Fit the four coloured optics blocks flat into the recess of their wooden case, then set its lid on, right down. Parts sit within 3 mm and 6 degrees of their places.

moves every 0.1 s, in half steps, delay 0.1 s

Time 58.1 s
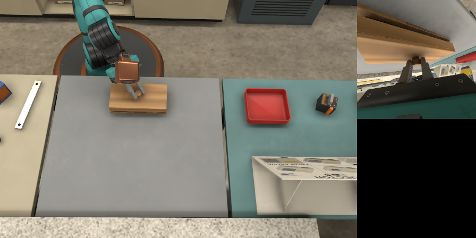C564 R473751392547569445577499564023

R501512503
R501510503
hold
hold
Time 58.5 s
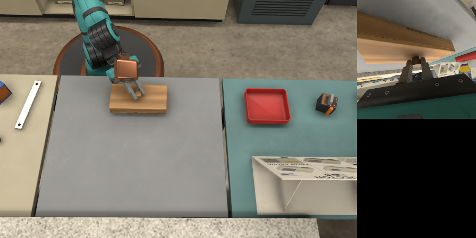C564 R473753392548566442577500564023

hold
R499502502
R499500502502500501521
R499498502
hold
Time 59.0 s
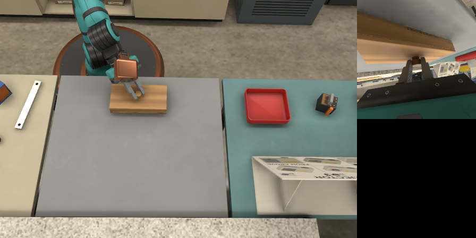C564 R473753392548566442577500564023

hold
hold
R502494501
R501486503
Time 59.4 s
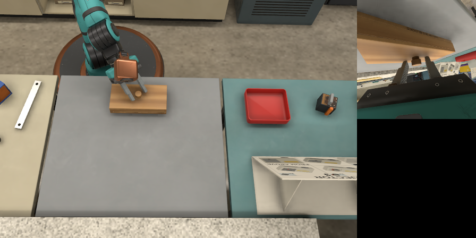C564 R473753393548566442577500564044

R493464510
R485444519
R472424534
R463414548
